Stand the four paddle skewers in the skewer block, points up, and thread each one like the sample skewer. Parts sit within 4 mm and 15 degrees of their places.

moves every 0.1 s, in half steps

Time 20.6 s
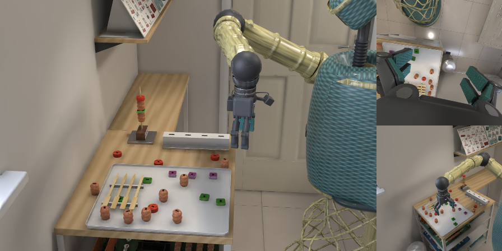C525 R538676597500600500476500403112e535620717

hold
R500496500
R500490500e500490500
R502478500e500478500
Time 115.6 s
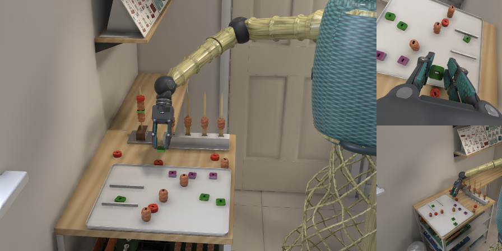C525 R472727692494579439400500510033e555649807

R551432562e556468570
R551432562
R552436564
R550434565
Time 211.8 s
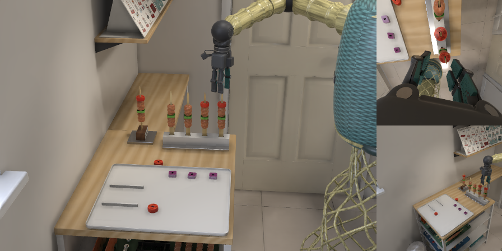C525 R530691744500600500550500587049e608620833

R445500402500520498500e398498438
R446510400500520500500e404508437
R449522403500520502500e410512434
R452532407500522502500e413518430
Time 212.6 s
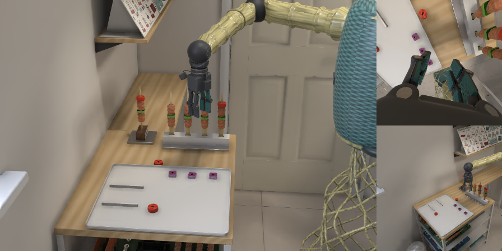C525 R507701703501600500574499567049e570625803

R454548410500520502500e438534419
R450548411500520502500e441536417
R450550411498520502500e447534418
R450550411498520502500e451538413
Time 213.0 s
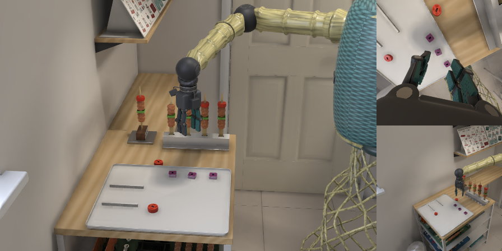C525 R497711683501600500583499555049e557632784

R452550411500520502500e454540408
R452550411500520502500
R453552413498520502500
R453552413499520504500
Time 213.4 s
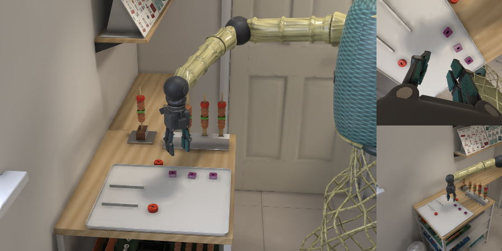C525 R486721664502600500591499542049e548640764

R453552415501520504500
R453552413500520502500
R452552411498520502500
R453552413498520502500
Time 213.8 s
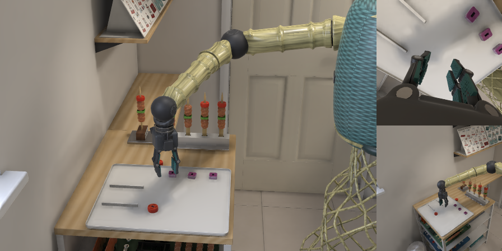C525 R476733645501600500596499528049e543647740

R453550417501520504500
R456548422501518504500
R466536441501514504500
R477526461498510502500
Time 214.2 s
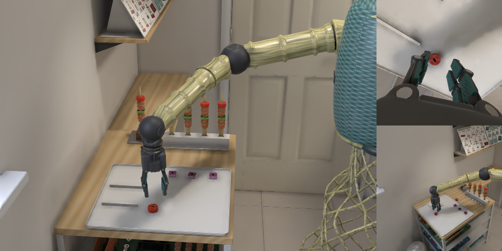C525 R468742629501600500599499515049e542654717

R489512484
R495506497
R498500502
R500500502500500502500
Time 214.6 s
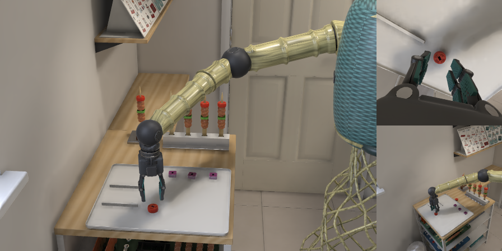C525 R466744626501600499599500513049e542655714

hold
R500506500
R500530502
R501554504502502500500
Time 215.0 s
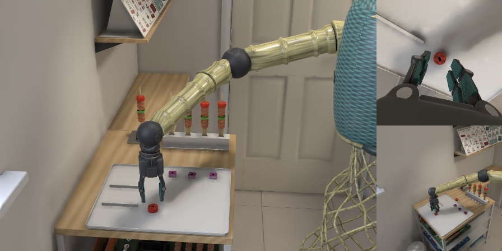C525 R466746627500600500599500513049e543657713

R501556504
R500544500
R500524500500500502500
R502508500
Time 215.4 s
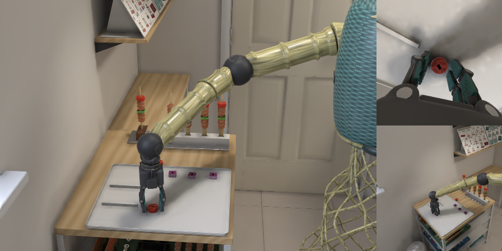C525 R466756627500600500599500512050e544662710

hold
R500500500500500500477
hold
hold
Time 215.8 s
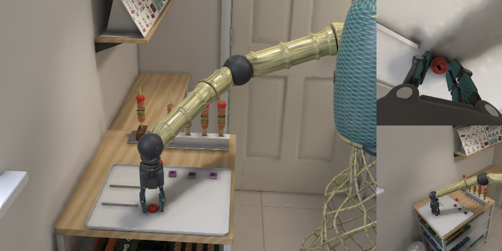C525 R466756627500600501599500512038e544662710

hold
hold
hold
R504474513500498500500e497492529
R509446531
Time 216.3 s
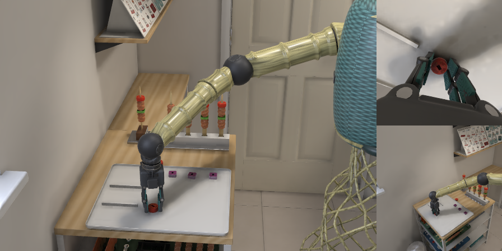C525 R467754628500600501599500513035e544661713

R514432558500494500500
R519432578500488498500
R523436587500486498500
R526438591500486498500
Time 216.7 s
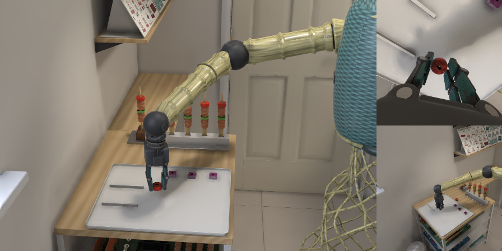C525 R470740643499600500598501520035e543652734

R526440593500486498500
R524440593499488496500
R524440593499488496500
R524442593502486498500
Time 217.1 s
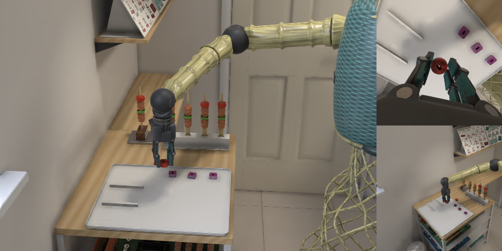C525 R475728662499600500596501529035e546643756

R526442593502486498500e530468590
R526442593500488498500
R526444595500488498500
R527446597502486498500
